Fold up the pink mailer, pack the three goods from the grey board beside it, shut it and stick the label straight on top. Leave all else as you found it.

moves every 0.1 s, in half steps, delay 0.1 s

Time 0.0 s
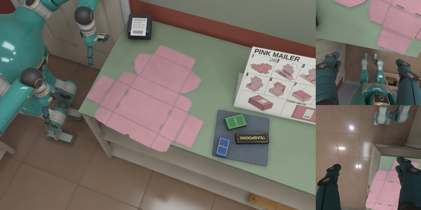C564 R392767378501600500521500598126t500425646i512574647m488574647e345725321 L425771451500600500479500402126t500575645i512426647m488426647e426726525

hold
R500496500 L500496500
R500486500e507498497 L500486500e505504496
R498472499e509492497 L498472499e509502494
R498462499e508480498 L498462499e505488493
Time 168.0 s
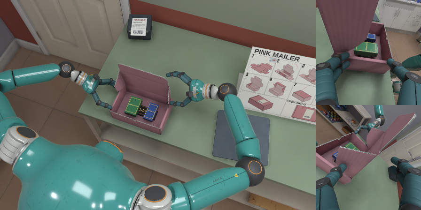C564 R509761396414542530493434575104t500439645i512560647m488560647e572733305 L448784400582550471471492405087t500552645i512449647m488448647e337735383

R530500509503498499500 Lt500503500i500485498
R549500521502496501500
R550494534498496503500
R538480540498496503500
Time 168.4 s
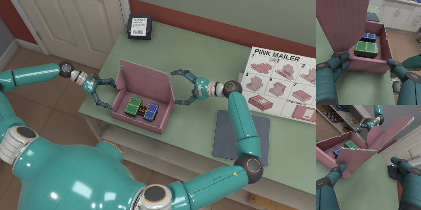C564 R516761399414542528492434575104t500438645i512560647m488560647e571733306 L448784400582550471471492405087t500552645i512449647m488448647e337735383

R524466536503498499500
R507450522511500495500t500501501 Lt500504500
R489452505511502495500
R473476486498508499500 Li500484498
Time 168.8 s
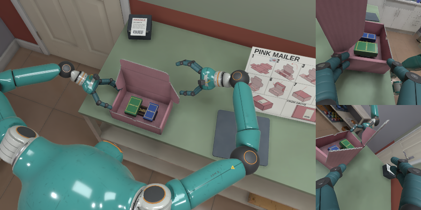C564 R519750404414542529490430571104t500439646i512560647m488560647e569729312 L448784400582550471471492405087t500552645i512449647m488448647e337735383

R460498480486514503500
R451508491482518505500
R445508506487522505500 Lt500505500
R448504523496524502500t500501500
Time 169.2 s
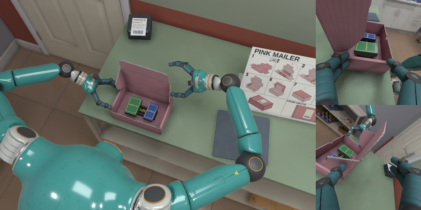C564 R509750402417543536502438578105t500438646i512560647m488560647e572728307 L448784400582550471471492405087t500552645i512449647m488448647e337735383

R455500530508520496500
R464496531518512491500t500501500 Lm500495500
R472496527525504485500t500501500 Li500483497
R477494523527498482500 Lm500499500
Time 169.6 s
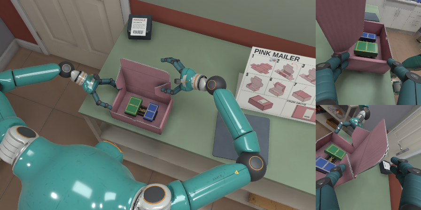C564 R502749406424544548505431572105t500438645i512560647m488560647e572727307 L448784400582550471471492405090t500553645i512449647m488444647e337735383

R482496516527494482500t500503500m500499500
R485500504528490483500t500508502i500496501m500495501 Lm500501500
R489504495528486483500 Li500482498m500502500
R491504492528486480500t500506501i500496500 Lt500500501i500494500m500501500
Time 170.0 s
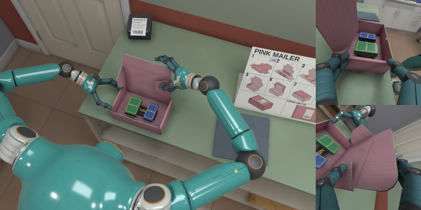C564 R499748407426544552491418556100t500441646i512558647m488557647e571726308 L448784400582549470471492405090t500553645i512449646m488443646e337736383

R490504490528486480500t500505500i500497500m500497500 L497532498t500495501i500501501m500504501
R490506490528484480500t500505500i500497500m500497500e504502491 Lt500492501i500505501m500507501
R490506490529484479500t500507500i500495500m500496500 Lt500491500
R491506492529486479500t500507500i500493500m500495500 Lt500492500
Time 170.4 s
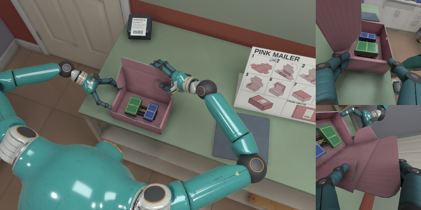C564 R496748404427543553474411537093t500445646i512556647m488553647e572727306 L448784401582549471471492405089t500554646i512450646m488445647e337736383

R492510490529486476500t500509500i500492501m500494500 Li500503500m500505500
R495512494530486474500t500510500i500490501m500494500 Lt500493500i500502500m500503500
R496512495530486474500t500510500i500488501m500494500 Lt500495500i500501500
R496512495531486473500t500511500i500487501m500494500 Lt500496501
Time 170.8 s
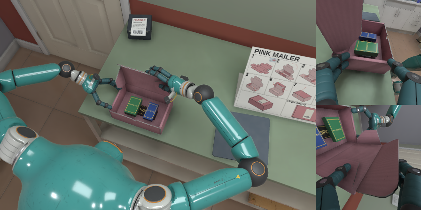C564 R494749400428543554458410515083t500450646i512555647m488547647e573728303 L448784401582550471471492405089t500554645i512450646m488445646e337736383

R498514496531488473500t500512499i500486500m500493499 Li500500501m500502501
R498514499531492473500t500513499i500486500m500493499 Lt500497501
R500514500528492473500t500513498i500486499m500492499e503490492 Li500499501
R502514501526492476500t500516498i500484499m500489499e503490492 Lm500501500
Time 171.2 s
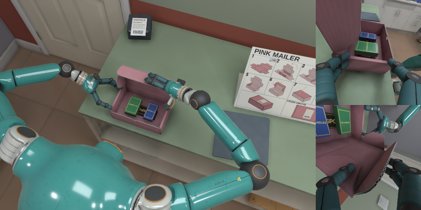C564 R494751398432544559443418495065t500460645i512544647m488539646e574729301 L448784401582550471471492405089t500554645i512450646m488446646e337735383

R502514504525494478500t500516497i500483498m500487498 Lt500498500
R503516502522494479500t500515497i500482497m500487498
R506514502518494481500t500512498i500480497m500489498
R508518503515496481500t500509499i500480497m500491499
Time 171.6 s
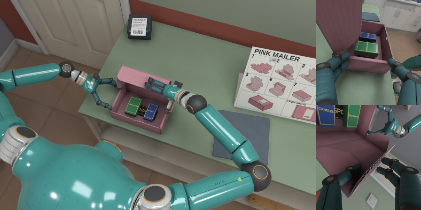C564 R493753397435544563432429480036t500478642i512537647m488525645e575727300 L448784401582549471471492405089t500554645i512450646m488446646e337735383

R511518502515496481500t500502501i500483498m500496500
R511518502514496483500t500496502i500488498m500500501
R511518502513496485500t500493503i500493499m500503502
R509516504509498487500
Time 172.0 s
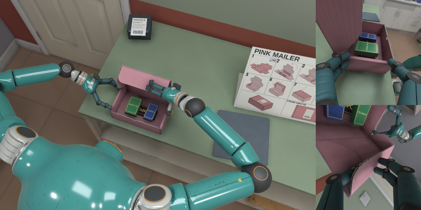C564 R494755397439543566425441469027t500482643i512530647m488521645e575727298 L448784401582549471471492405089t500554645i512450646m488446646e337736383

R508512506505498489500
hold
hold
hold
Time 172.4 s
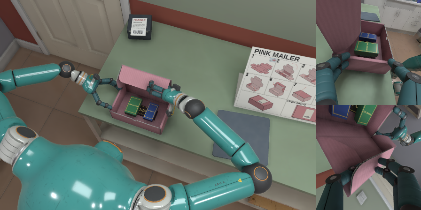C564 R494755397440544567423445466028t500481643i512530647m488522646e575727298 L448784401582549471471492405089t500554645i512450646m488446646e337736383

Rt500493501i500496499m500503500
Rt500486502i500503500m500510501
Rt500481502i500508500m500515501
Rt500482502i500509500m500514501
Rt500485501i500508500m500509500
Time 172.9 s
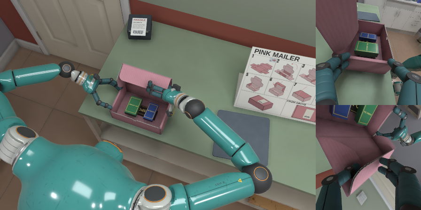C564 R494756397440544567423445466048t500469645i512535647m488533647e575727298 L448784401582549471471492405089t500555645i512450646m488446646e337736383

Rt500487501i500506500
R504508505t500488500
Rt500490500i500503500m500502500
R501502496500496500500t500488500i500503500m500506500
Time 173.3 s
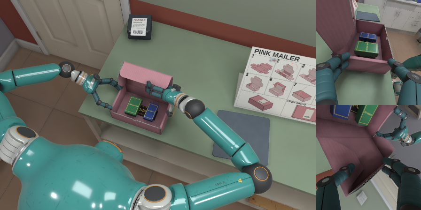C564 R494756397440544567423446467065t500458645i512541647m488539647e575727298 L448784401582549471471492405089t500555645i512450646m488446646e337736383

R497496483500492500500t500488500m500507500
R503494468500482500500e508500474
R512492455500474500500t500493499m500505499e508514460
R530494453500472500500t500501500i500498500m500498500e507522454
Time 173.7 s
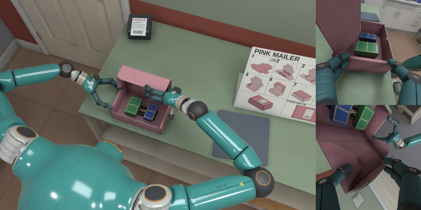C564 R494754391434544561427445460078t500449645i512544647m488546647e576726295 L448784401582549471471492405089t500555645i512450646m488446646e337736383

R547494459499472502500t500509500i500495500m500492500
R558490472493476507500t500511500i500494500m500492500
R566476485485482512500t500510500i500494500m500493500
R561468496475490515500t500502500i500502500m500501500
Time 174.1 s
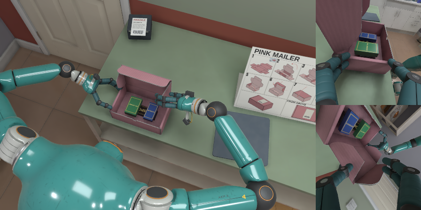C564 R505752383423544547436442450066t500456645i512539647m488539647e577731286 L448784401582549471471492405089t500555645i512450646m488446646e337736383

R549464502470496516500i500503500
R531468511468506515500e500476517
R515476517470516511500e501470513
R505480521472522510500
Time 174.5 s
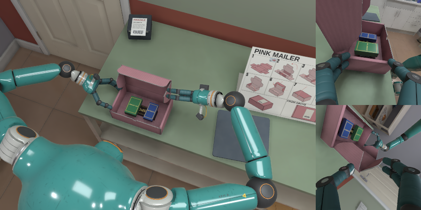C564 R514745383418544538444425465066t500457645i512541647m488541647e577728288 L448784401582549471471492405089t500555645i512450646m488446646e337735383

R501482523473524508500
R499482523473524508500
R499480523473524508500
R500482522473524508500
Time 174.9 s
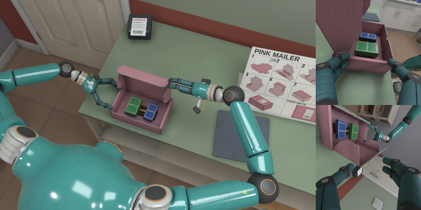C564 R514740387423547542445417492067t500457645i512541647m488541647e577723290 L448784401582549471471492405089t500555645i512450646m488446646e337735383

R501482523473526508500
R500482522472524510500
R500480522472524510500
R500482522473524508500
